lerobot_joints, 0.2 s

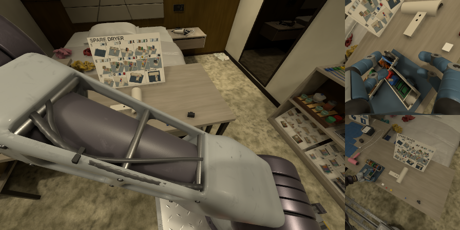R joints -69 54 80 -59 69 -106, 710 531 114, 72 -36 -60, -67 -58 -46, 69, tips 19 -47 146, 18 38 140, -18 38 140, -18 -37 139. Torso joints 394. Base. Camera 292 175 559, 62 -12 -78, -20 -98 0
{"j1.pos": -68.7, "j2.pos": 53.8, "j3.pos": 79.5, "j4.pos": -58.7, "j5.pos": 69.3, "j6.pos": -106.0, "grip.pos": 55, "thumb_x.pos": 18.5, "thumb_y.pos": -47.5, "thumb_z.pos": 146.5, "index_x.pos": 18.4, "index_y.pos": 37.7, "index_z.pos": 140.0, "middle_x.pos": -18.4, "middle_y.pos": 37.6, "middle_z.pos": 139.9, "ring_x.pos": -18.4, "ring_y.pos": -37.2, "ring_z.pos": 139.0, "t1.pos": 394.2, "forward.pos": 0.0, "left.pos": 0.0, "turn_left.pos": 0.0}

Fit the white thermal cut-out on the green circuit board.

{"j1.pos": -66.7, "j2.pos": 51.7, "j3.pos": 79.1, "j4.pos": -49.2, "j5.pos": 68.7, "j6.pos": -99.6, "grip.pos": 42, "thumb_x.pos": 18.5, "thumb_y.pos": -38.5, "thumb_z.pos": 140.0, "index_x.pos": 18.4, "index_y.pos": 27.8, "index_z.pos": 130.5, "middle_x.pos": -18.4, "middle_y.pos": 27.7, "middle_z.pos": 130.4, "ring_x.pos": -18.4, "ring_y.pos": -27.4, "ring_z.pos": 130.6, "t1.pos": 394.2, "forward.pos": 0.0, "left.pos": 0.0, "turn_left.pos": 0.0}
